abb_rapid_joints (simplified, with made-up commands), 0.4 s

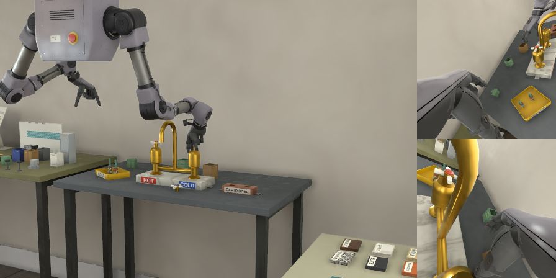R joints 9 7 84 35 -69 -50, 500 -246 149, 0 0 -100, 71 71 0, 73, tips 14 5 125, 25 92 125, 5 92 125, -11 40 66, -27 38 59. L joints -6 36 132 45 -80 -5, 415 304 358, 0 0 -100, -85 53 0, 71, tips 15 12 123, 26 -105 125, 5 -44 74, -11 -40 66, -27 -38 59. Torso joints 713. Base. Camera -1670 -1419 561, 88 44 -14, 45 -89 0
T_ROB_R: MoveAbsJ [9.4,7.3,84.2,34.7,-68.5,-50.2], v10, fine, tool0;
T_ROB_R: g_MoveTo 72.6;
T_ROB_R: Set_thumb [14.1,4.8,124.7];
T_ROB_R: Set_index [24.7,92.4,125.5];
T_ROB_R: Set_middle [5.0,92.5,125.2];
T_ROB_R: Set_ring [-11.3,40.0,66.0];
T_ROB_R: Set_little [-27.1,37.6,59.3];
T_ROB_L: MoveAbsJ [-6.3,36.3,132.1,44.9,-80.1,-5.1], v10, fine, tool0;
T_ROB_L: g_MoveTo 71.4;
T_ROB_L: Set_thumb [14.9,12.1,123.0];
T_ROB_L: Set_index [25.9,-104.9,124.6];
T_ROB_L: Set_middle [5.0,-43.7,74.0];
T_ROB_L: Set_ring [-11.3,-40.0,65.8];
T_ROB_L: Set_little [-27.1,-37.8,59.2];
Set_torso [712.6];
Set_base [0.0,0.0,0.0];

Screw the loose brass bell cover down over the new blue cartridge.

T_ROB_R: MoveAbsJ [7.4,12.3,85.5,40.1,-68.0,-50.9], v100, fine, tool0;
T_ROB_R: g_MoveTo 78.5;
T_ROB_R: Set_thumb [13.7,-0.4,124.4];
T_ROB_R: Set_index [24.7,91.8,125.5];
T_ROB_R: Set_middle [5.0,92.6,125.2];
T_ROB_R: Set_ring [-11.3,39.7,66.0];
T_ROB_R: Set_little [-27.1,37.6,59.4];
T_ROB_L: MoveAbsJ [-6.3,36.5,132.1,45.0,-80.1,-5.0], v10, fine, tool0;
T_ROB_L: Set_thumb [15.0,12.7,123.4];
T_ROB_L: Set_index [26.1,-104.9,124.9];
T_ROB_L: Set_middle [5.0,-43.3,73.9];
T_ROB_L: Set_ring [-11.4,-40.0,65.9];
T_ROB_L: Set_little [-27.4,-37.7,59.3];
Set_base [-0.1,0.0,0.0];
